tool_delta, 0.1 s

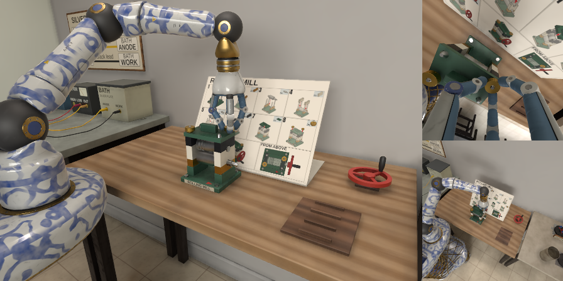R 42 218 728, 0 100 1, 87 1 -49, 23, tips 0 -20 147, 17 10 147, -17 10 147. Base. Camera 383, -1 33 94, 100 4 0

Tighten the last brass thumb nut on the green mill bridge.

R500500500500500500499t500532479i462478466m538478466 B500500500
